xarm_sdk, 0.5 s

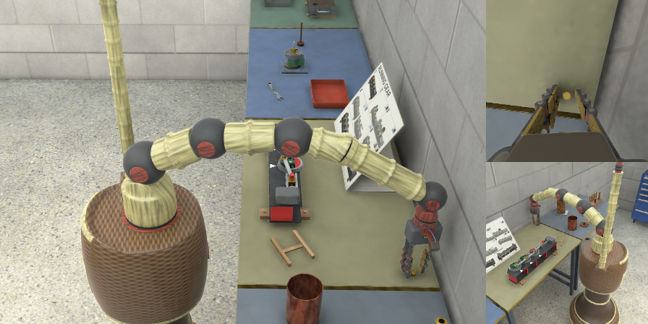R 807 -245 26, -1 0 -100, 100 1 -1, 36. Base. Camera 135 -1421 1345, 11 80 -59, 99 -14 -1
arm.set_servo_cartesian([806.9, -245.1, 26.1, -179.5, -0.2, 90.6])
arm.set_gripper_position(233)
base.move(0.0, 0.0, 0.0)

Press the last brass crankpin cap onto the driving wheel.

arm.set_servo_cartesian([806.6, -244.8, 22.6, -179.7, -0.1, 90.6])
arm.set_gripper_position(45)
base.move(0.0, -0.1, 0.0)
